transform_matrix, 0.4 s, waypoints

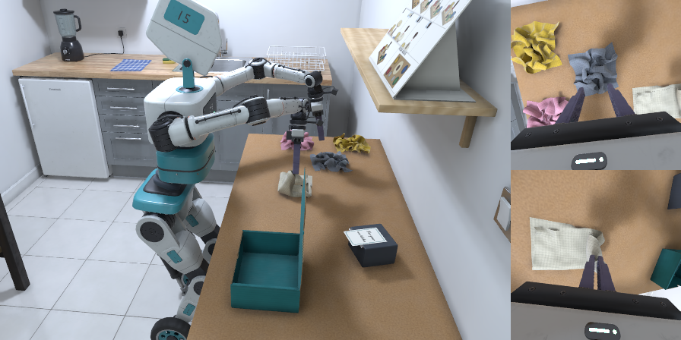R 480 13 901, 1 -36 -93, 3 -93 36, 7. L 579 297 943, 20 0 -98, 3 -100 0, 56. Base. Camera 515 -1454 1673, -12 88 -47, 99 14 0
right matrix: 1.000 0.029 0.011 0.480 0.031 -0.933 -0.357 0.013 0.000 0.357 -0.934 0.901; gripper: 0.007
left matrix: 0.979 0.030 0.203 0.579 0.029 -1.000 0.005 0.297 0.203 0.001 -0.979 0.943; gripper: 0.056
base: 0.000 0.000 0.000

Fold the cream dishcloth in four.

right matrix: 0.999 0.031 0.010 0.482 0.033 -0.953 -0.302 -0.038 0.000 0.302 -0.953 0.882; gripper: 0.005
